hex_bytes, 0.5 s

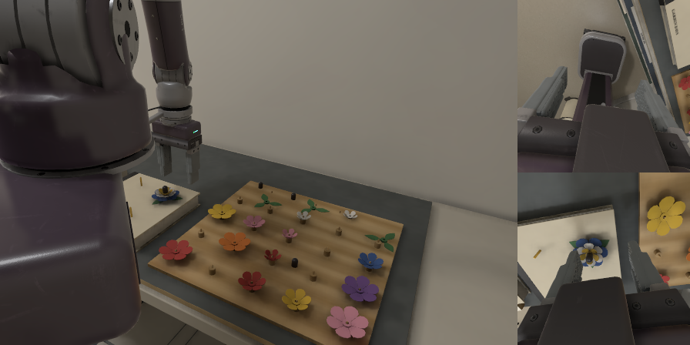R -164 357 704, 0 100 0, 89 0 -46, 64. L -474 193 489, 0 100 0, 92 0 39, 94. Base. Camera 469, 2 44 90, 100 -4 0

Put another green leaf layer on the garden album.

B21C598597FF80A73551380180A800800800800000800800800
